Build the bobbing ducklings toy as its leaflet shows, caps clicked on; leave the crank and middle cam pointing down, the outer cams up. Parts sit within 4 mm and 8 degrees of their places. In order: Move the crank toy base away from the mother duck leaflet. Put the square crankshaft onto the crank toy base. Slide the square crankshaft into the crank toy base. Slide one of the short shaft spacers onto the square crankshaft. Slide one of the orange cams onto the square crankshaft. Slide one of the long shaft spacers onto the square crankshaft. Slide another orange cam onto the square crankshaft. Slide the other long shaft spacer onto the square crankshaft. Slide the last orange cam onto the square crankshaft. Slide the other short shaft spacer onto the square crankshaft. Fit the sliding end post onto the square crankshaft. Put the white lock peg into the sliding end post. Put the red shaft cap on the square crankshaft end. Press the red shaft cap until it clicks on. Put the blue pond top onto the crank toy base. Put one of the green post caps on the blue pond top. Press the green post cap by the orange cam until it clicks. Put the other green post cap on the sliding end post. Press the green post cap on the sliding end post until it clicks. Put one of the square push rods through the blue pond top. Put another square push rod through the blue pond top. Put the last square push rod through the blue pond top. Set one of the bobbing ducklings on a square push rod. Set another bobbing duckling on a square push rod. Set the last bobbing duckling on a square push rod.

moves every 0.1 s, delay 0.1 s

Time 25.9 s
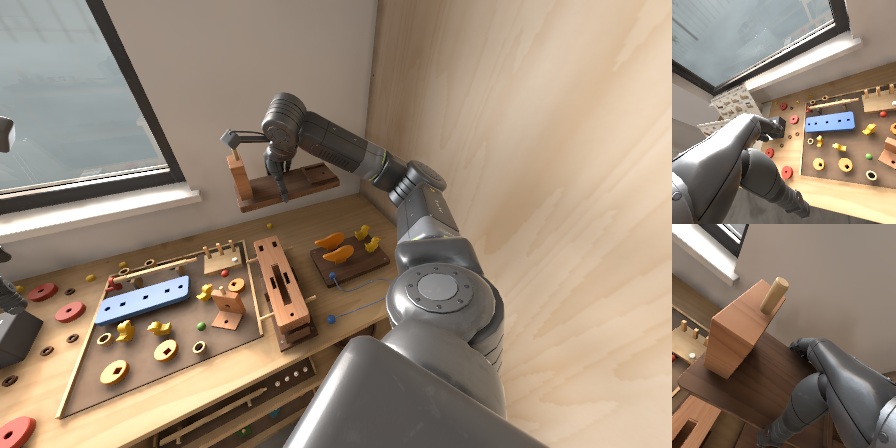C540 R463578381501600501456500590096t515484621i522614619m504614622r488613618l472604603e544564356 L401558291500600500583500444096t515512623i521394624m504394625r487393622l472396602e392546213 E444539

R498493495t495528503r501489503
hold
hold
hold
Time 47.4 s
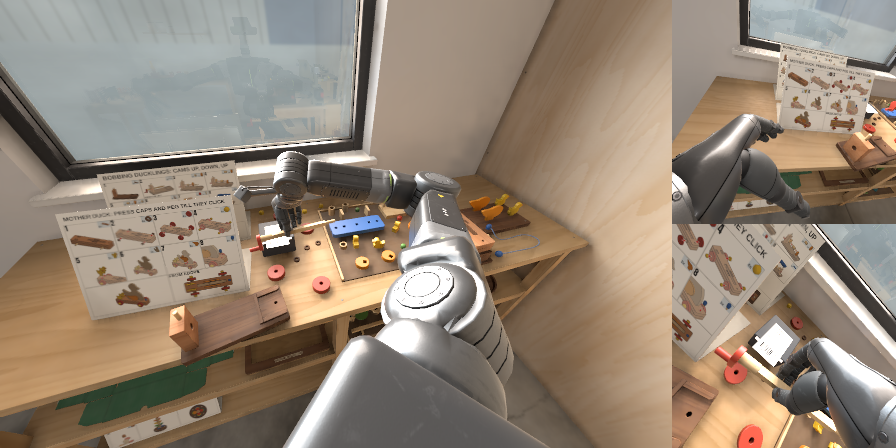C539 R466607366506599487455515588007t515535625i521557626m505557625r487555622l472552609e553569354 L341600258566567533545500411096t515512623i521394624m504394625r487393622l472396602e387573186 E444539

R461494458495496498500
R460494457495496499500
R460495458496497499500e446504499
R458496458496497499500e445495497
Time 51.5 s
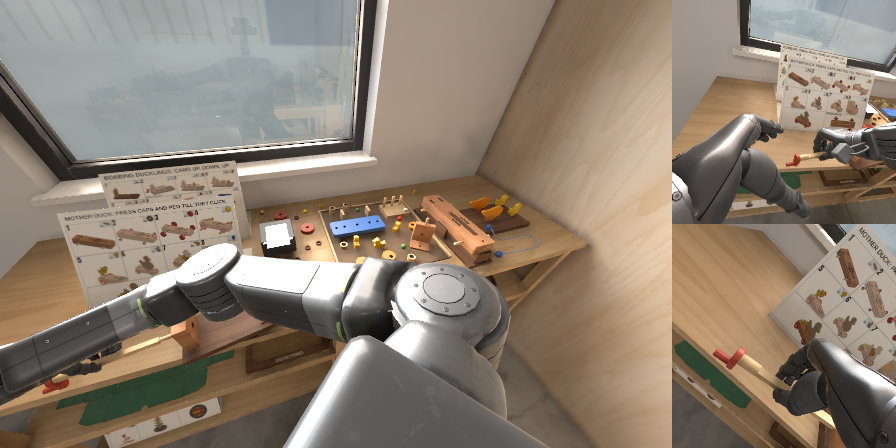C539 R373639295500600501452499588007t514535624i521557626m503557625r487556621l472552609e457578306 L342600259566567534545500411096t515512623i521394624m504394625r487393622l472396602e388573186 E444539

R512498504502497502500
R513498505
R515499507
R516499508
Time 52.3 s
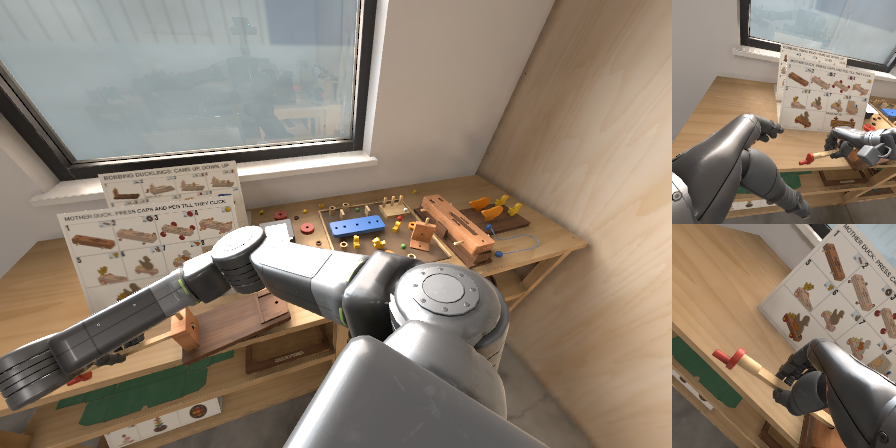C539 R385639301498600503450496587007t514535624i521557626m503557625r487556621l472552609e465579320 L342600259567567534545500411096t515512623i521394624m504394625r487393622l472396602e388573186 E444539

R525498513t500517494m501498500r501496498
R524499512
R518500509
R511500504
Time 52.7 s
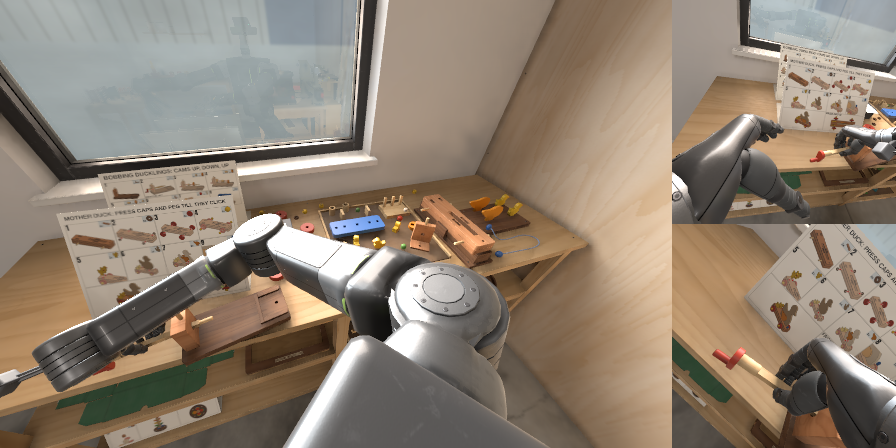C539 R393639305498600503450496587007t514535624i521557626m504557626r488556621l472552609e470579327 L341600258566567534545500411096t515512623i521394624m504394625r487393622l472396602e388573186 E444539

R505499502
hold
R501499500
hold
hold
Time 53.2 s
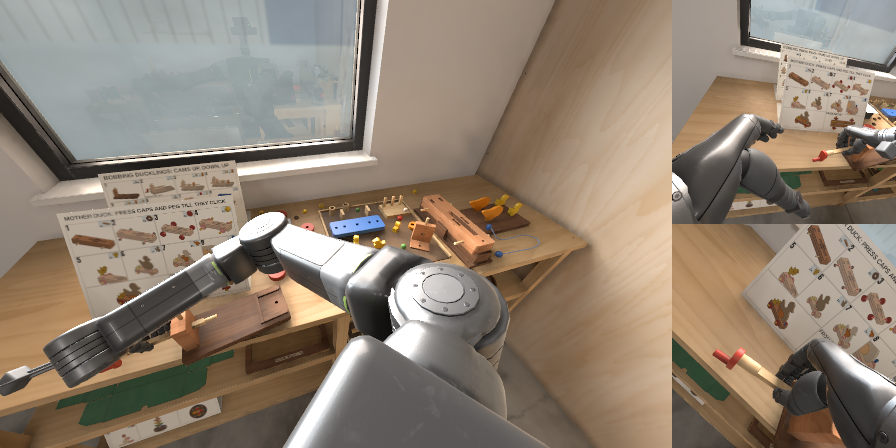C539 R395639306498600503450496587007t514535624i521557626m504557626r488556621l472552609e472579329 L341600258566567534545500411096t515512623i521394624m504394625r487393622l472396602e388573186 E444539

hold
R501498500t500513496i500490496m500498499r500498499
Rt500504499i500497499m500499500r500499500
R501497500t500499500i500501500m500501500r500501500l500501500
Rt500499500i499502500m500502500r500501500l500502500
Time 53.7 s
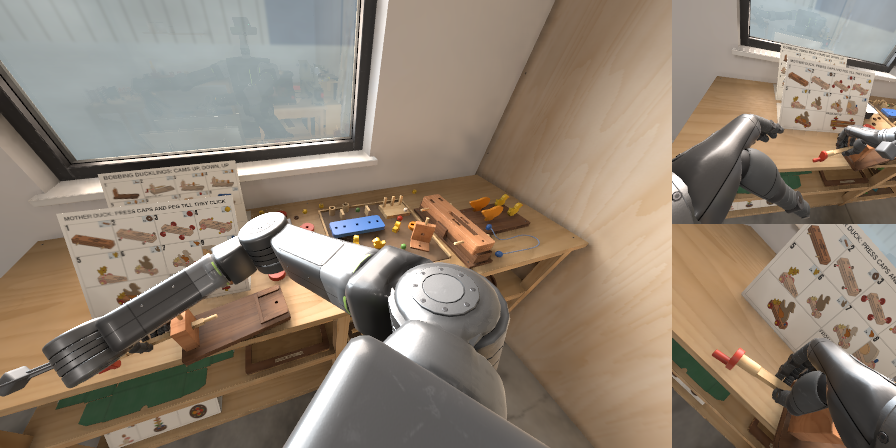C539 R394639306498600503450496587008t514534625i521557626m504557626r488557621l472553609e472579329 L341600258566567534545500411096t515512623i521394624m504394625r487393622l472396602e388573186 E444539

R501497500t500499500i500502500m500503500r500502500l500503500
R502497500t500498500i500502500m500503500r500503500l500503500
R501494500t500495500i500506500m500505500r500506500l500506500
R501490500t500490499i500511499m500510499r500510500l500515500
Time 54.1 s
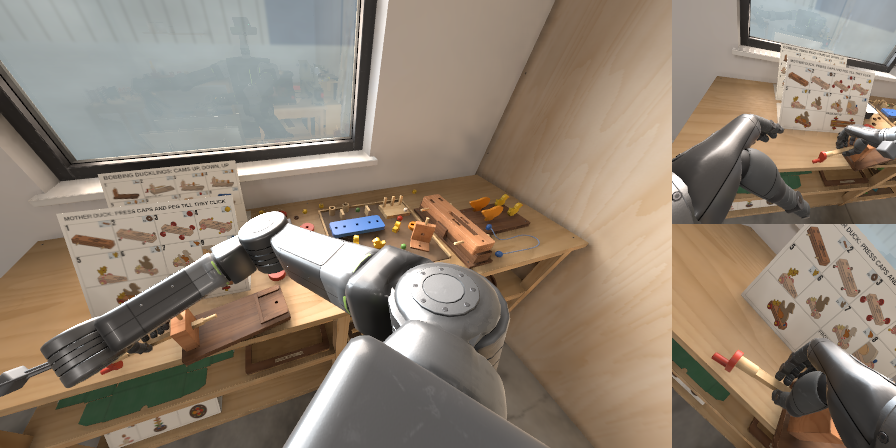C539 R394638305498600503450496587015t514531625i521561626m504561626r488560621l472556609e472579329 L341600258566567534545500411096t515512623i521394624m504394625r487393622l472396602e388573186 E444539

R500484500r500510500l500513500
R500478500e497487502
R500474500t501498500r500504500l500506500
R501471499
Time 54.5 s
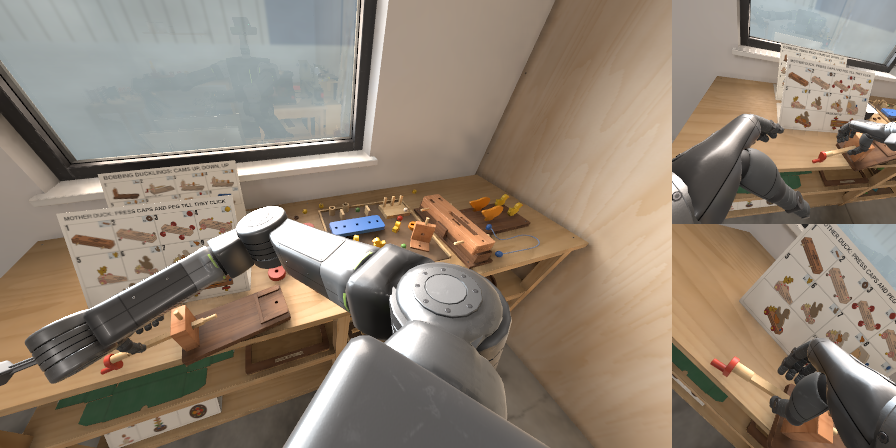C539 R394630305498600503450496587032t514523624i521571625m504570625r488570621l472570609e471574330 L341600258567567534545500411096t515512623i521394624m504394625r487393622l472396602e388573186 E444539

R504467498
R510463497
R520464495e505482510
R530467493
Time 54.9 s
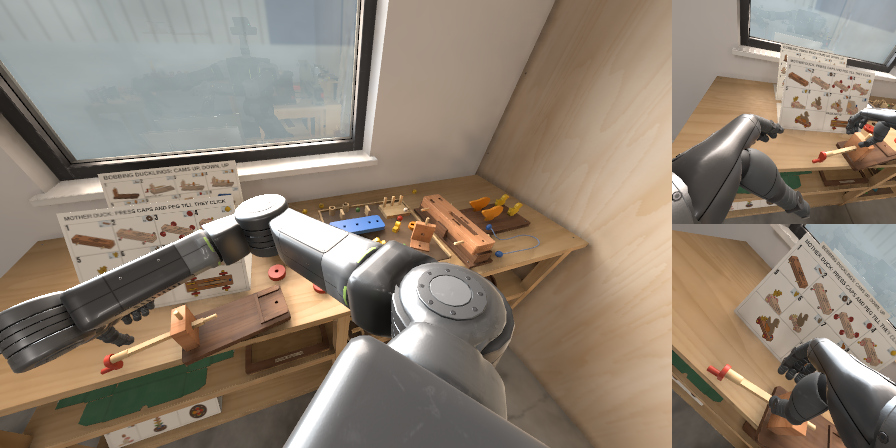C539 R398616304498600503450496587032t515523624i521571625m504570625r488571621l472573609e472568333 L342600258567567534545500411096t515512623i521394624m504394625r487393622l472396602e388573186 E444539

R536475492e511487513
R536485493e511482513
R529492495e508482510
R520497497e505487506
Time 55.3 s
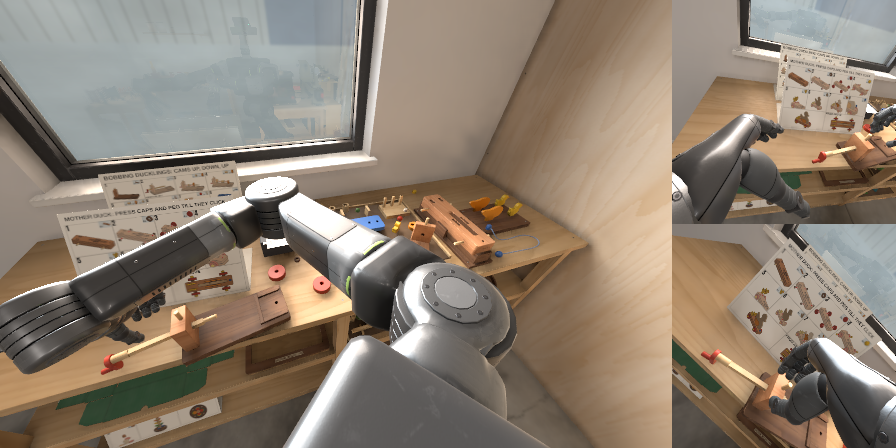C539 R410609301497600503450496587032t515523624i521571625m504570625r488571621l472573609e476561338 L341600258566567534545500411096t515512623i521394624m504394625r487393622l472396602e388573186 E444539

R510499498
hold
R502500500
hold
hold
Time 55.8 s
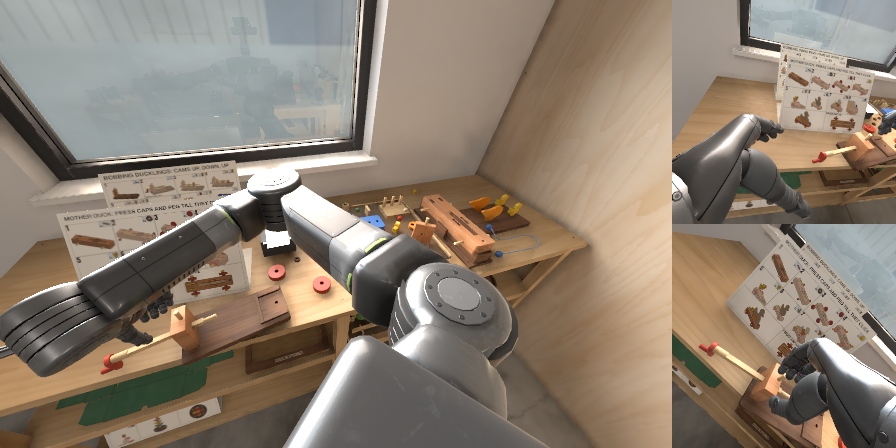C539 R413609300498600503450496587032t515523624i521571625m504570625r488571621l472573609e476560339 L341600258566567534545500411096t515512623i521394624m504394625r487393622l472396602e388573186 E444539

hold
B500499499
B500491491
B500476476
B500460460
B500451451
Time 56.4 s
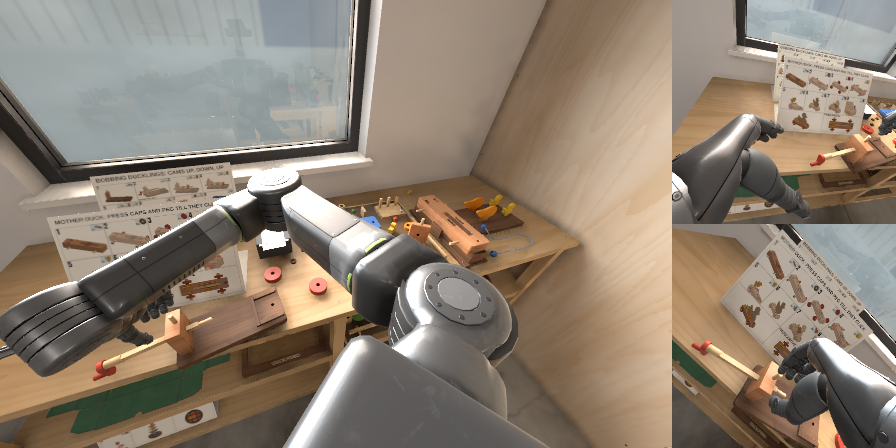C539 R413609302499600504450496586032t515523624i521571625m504570625r488571621l472573609e478560342 L342601259567566534545500411096t515512623i521394624m504394625r487393622l472396602e390573189 E444539

B500449448
B500454454
B500467467
B500485485
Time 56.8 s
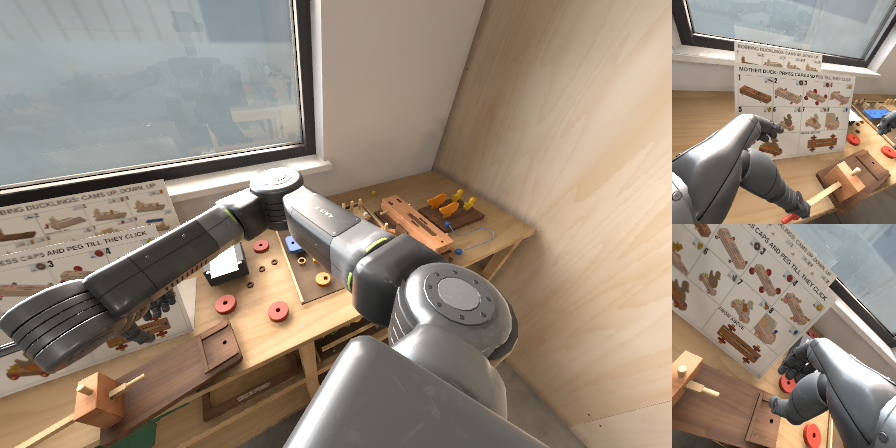C540 R413609300498600502450497587032t515523624i521571625m504570625r488571621l472573609e477560337 L341600258566567533545499411096t515512623i521394624m504394625r487393622l472396602e387573185 E444539

hold
hold
hold
hold
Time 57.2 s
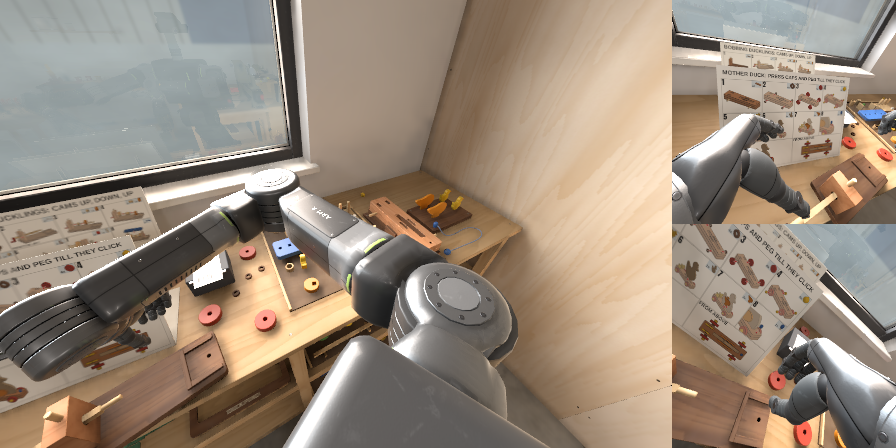C539 R413609300498600503450496586032t515523624i521571625m504570625r488571621l472573609e477560339 L341601258567566534545500411096t515512623i521394624m504394625r487393622l472396602e389573187 E444539

hold
hold
hold
hold
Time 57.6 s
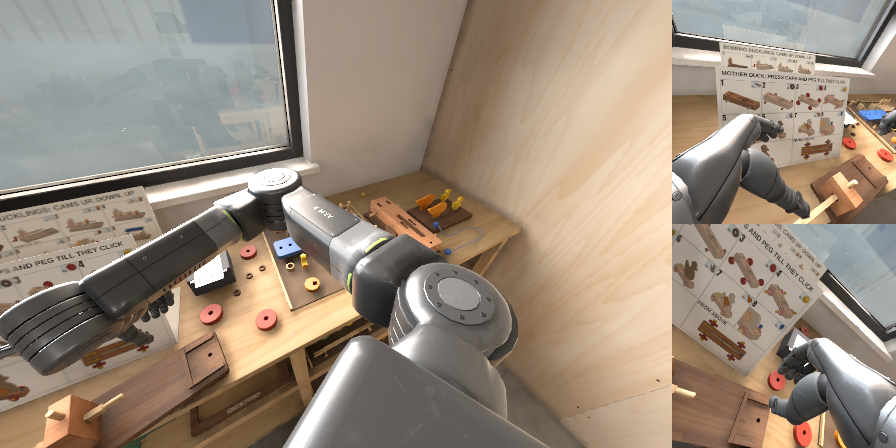C539 R413609300498600503450497587032t515523624i521571625m504570625r488571621l472573609e476560338 L341600259566567533545500411096t515512623i521394624m504394625r487393622l472396602e388573186 E444539

hold
hold
E507504
E529516
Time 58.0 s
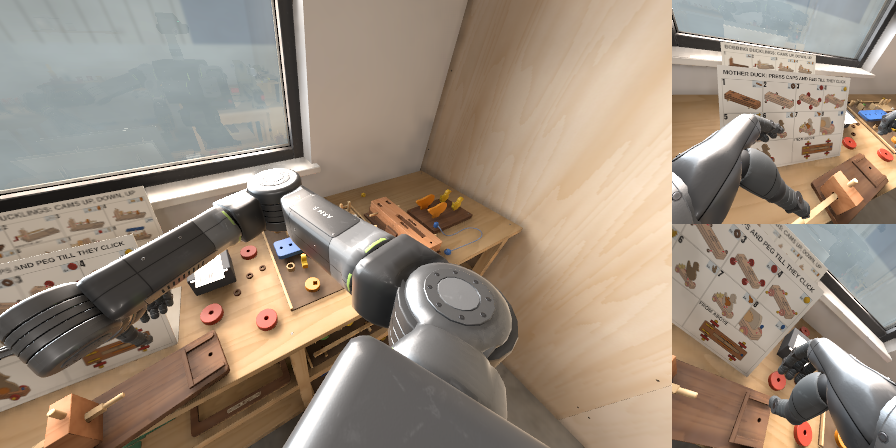C539 R413609301498600503450496587032t515523624i521571625m504570625r488571621l472573609e477560339 L341600259567567534545500411096t515512623i521394624m504394625r487393622l472396602e388573186 E444539

E560533
E588549
E598555
E587548
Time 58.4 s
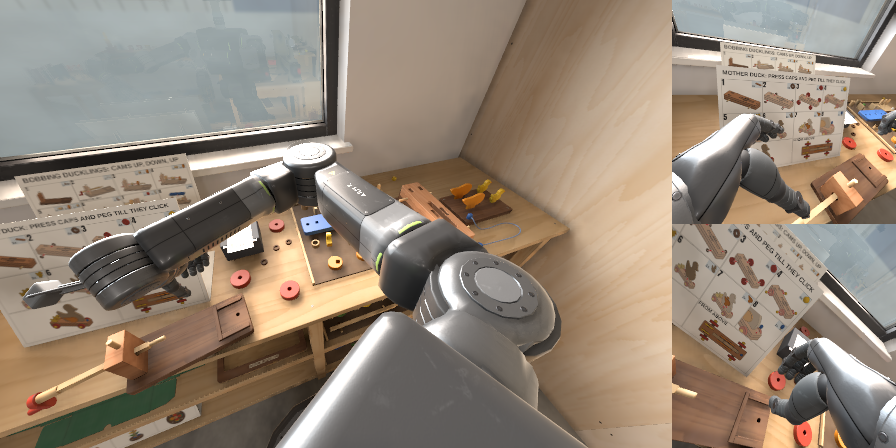C548 R433606322499600503473496596032t515523624i521571625m504570625r488571621l472573609e504557343 L354597298573567516522500402096t515512623i521394624m504394625r487393622l472396602e381570217 E458547

E558532
hold
hold
hold
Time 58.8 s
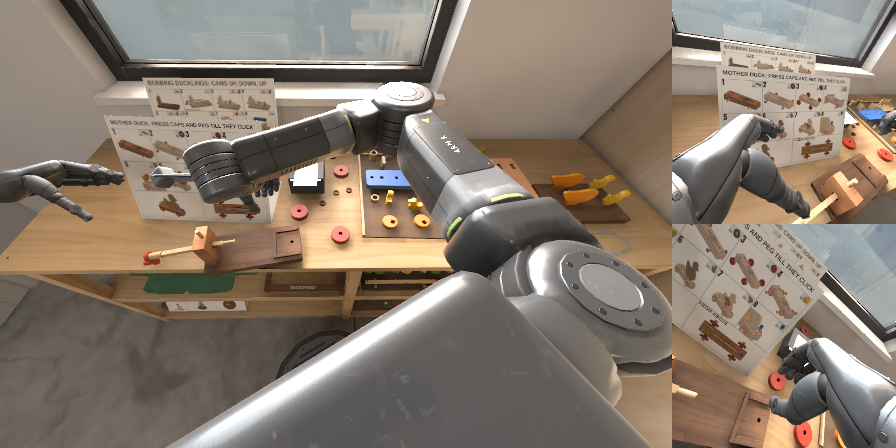C556 R458604338500600504497496600032t515523624i521571625m504570625r488571621l472573609e532554341 L375595335574567498497500400096t515512623i521394624m504394625r487393622l472396602e382568249 E472555

hold
hold
hold
R506500502
R513502505t500497500i500503500m500503500r500503500l501503500e511496502
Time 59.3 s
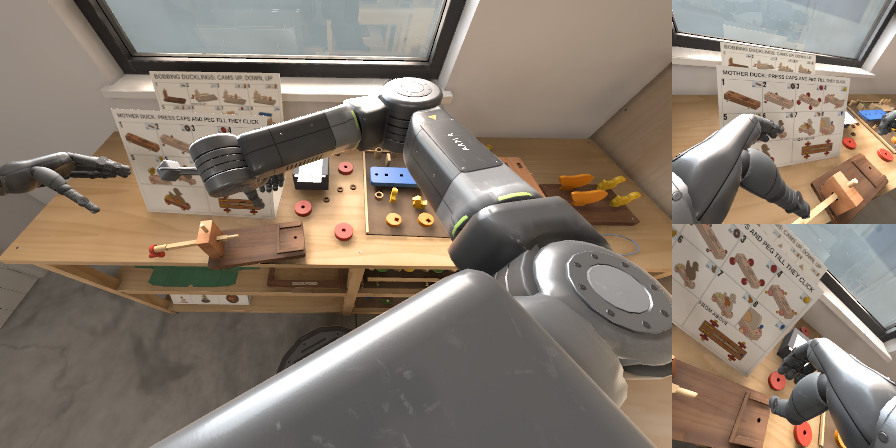C556 R459603338500600504498496600032t515523624i521571625m504570625r488571621l472573609e533554341 L376595336574567497496500400096t515512623i521394624m504394625r487393622l472396602e382567250 E473555

R523506509501499498500t500494500i500505500m500506500r500506500l501506500e523494505
R531509513502497497500e528497504
R538513517503494493500i500503500e535500504
R542514518504492490500t500499500e534498502
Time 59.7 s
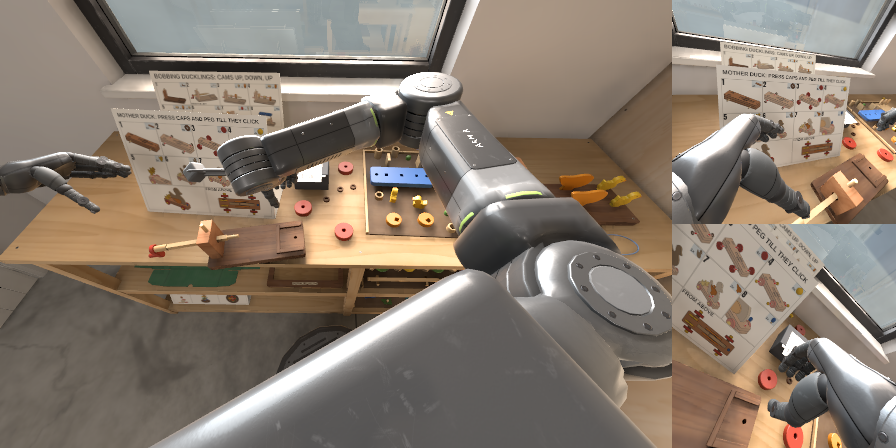C556 R468607342503600505495495600042t515518624i521575625m504576625r488576621l473578610e541553342 L376595336574567497496500400096t515512623i521394624m504394625r487393622l472396602e382568250 E473555

R542515518506491488500e532497501
R542516518507489487500e531498499
R543517518507488486500e532498498
R545518519507488485500e531499496 L501499499
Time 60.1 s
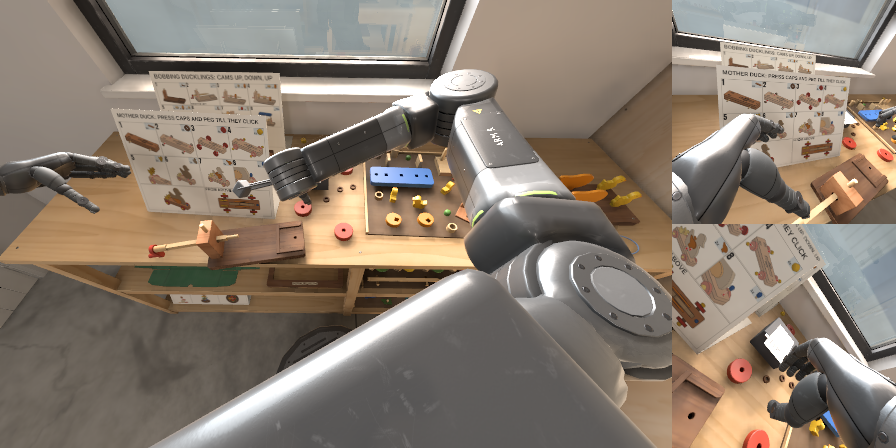C556 R488614352521596517477488597044t515517624i521576625m504576625r488577621l473578609e558552342 L376595336574567497496500400096t515512623i521394624m504394625r487393622l472396602e382567250 E473555

R546520519507489485500e533499496 L500503497500499500500
R545519519506489485500 L499508494t500498501i500502501m500503500r500503500l500502501
R546521519507488485500 L497521489500497500500t500492501i500508501m500508500r500508500l500506503
R545519519507488486500 L494529486500495500500t500489501i500511501m500512500r500512500l500508504
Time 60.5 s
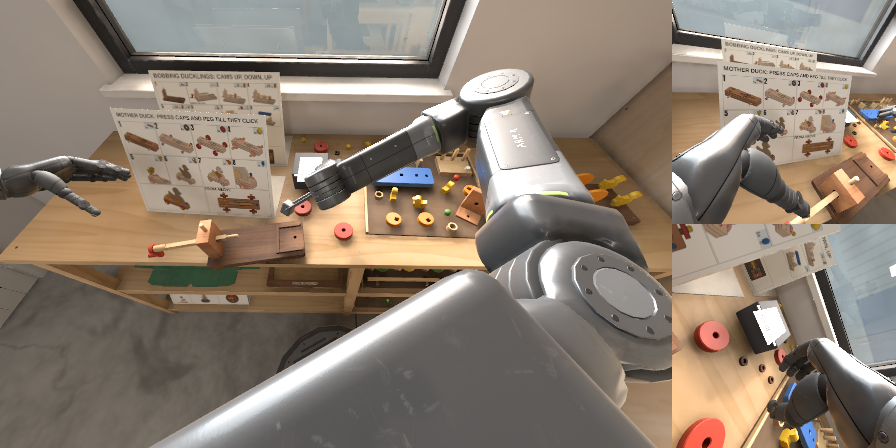C556 R507622360537588530459486590044t515517624i521576625m504576625r488577621l473579609e571552340 L375598334574567499498500400096t515509624i521397625m504397625r488397622l472398603e380570246 E473555

R545520518507489485500e530500491 L493543483500493500500t500488500i500513500m500512500r500512500
R543519517507489486500e528504489 L494550483500493500500t500488500i500511500m500512500r500512500l500504502
R541519517506490488500e533512485 L496554484500493500500t500487500i500512500m500512500r500512500l501507503
R542521517505492490500e537518481 L498554486500493500500t500486500i500512500m500512500r500512500l501512503
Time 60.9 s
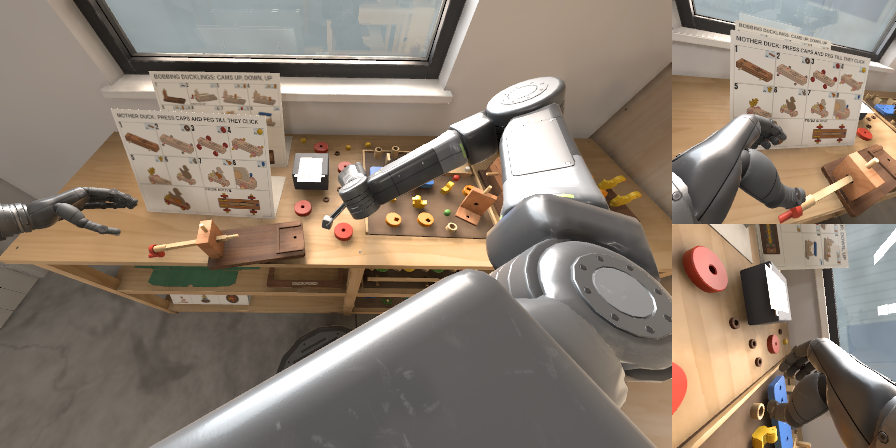C556 R525630368547576545443488581044t515517624i521576625m504576625r488577621l473579609e584555335 L372618328574567505508500400067t515494624i521413625m504412625r488412622l472405607e380581238 E473555

R539519517504495493500e530513483 L500548488500494500500t500487500i500512500m500512500r500512500l501516502
R533516514502497496500e524509485 L502539491500495500500t500496500i500502500m500501500r500506500l500510501
R522511509501498498500e518507488 L502526495500496501500t501484498i500508499m500504499r500505500l499507500
R514506505e512506491 L502516497t500499500i500503500m500504500r500503500l499500500
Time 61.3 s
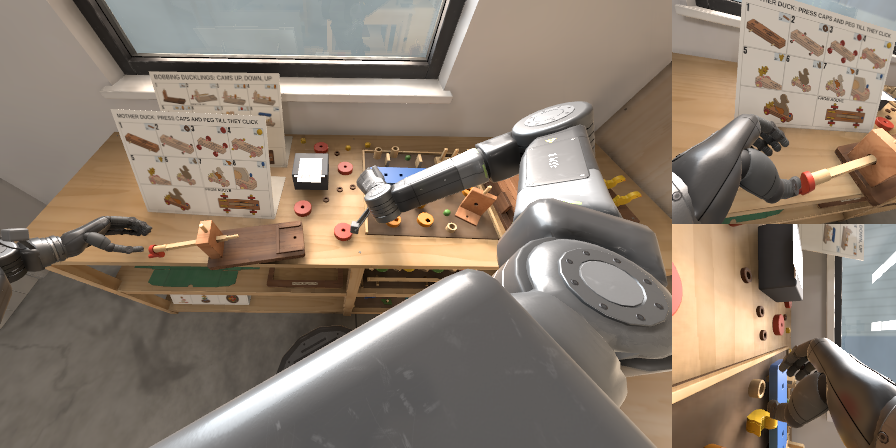C556 R538637374550571550438490577044t515517624i521576625m504576625r488577621l473579609e594559329 L372635324574567511515499401046t515482624i521422625m504420625r488422622l473420610e382589233 E473555

R506502502e506502496 L501505498501499500500t500498500m500505500l500503500
R502500500e502500499 Lt499500500i500501500m500501500
Re501499500 Lt500502500i501500500m500501500
Li501500500
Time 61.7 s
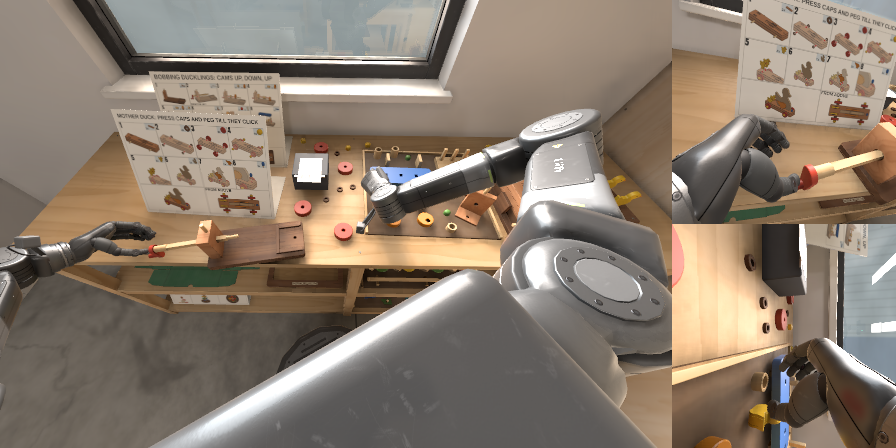C556 R539638375550571550437490577044t515517624i521576625m504576625r488577621l473579609e596560328 L372637324574567512516500401039t515479624i521426625m504424625r488425622l472423610e382590233 E473555

Li500499500
hold
hold
R499499499
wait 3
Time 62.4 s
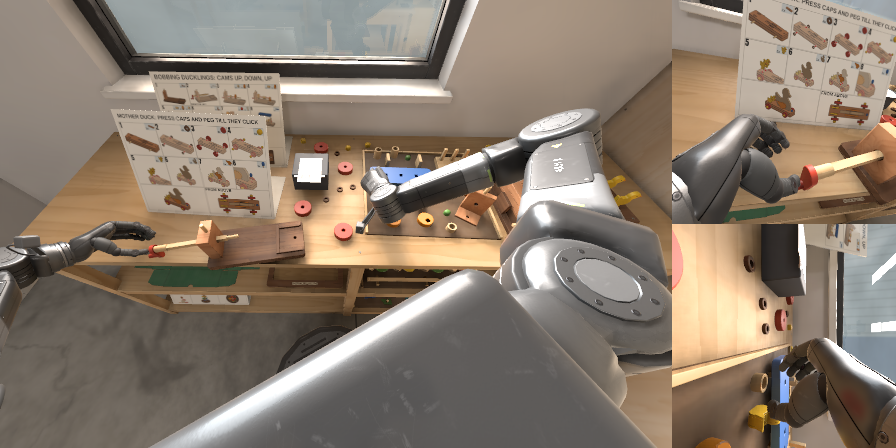C556 R539638375550571550437490577044t515517624i521576625m504576625r488577621l473579609e595560328 L372637324574567512516500401041t515481624i521425625m504425625r488425622l473423610e382590233 E473555

R501506499 L503499500
R501512499 L506499500
R501515499 L509499500
R501513499t500503500i500497500m500498500r500498500l500499500 L512498501500500501500
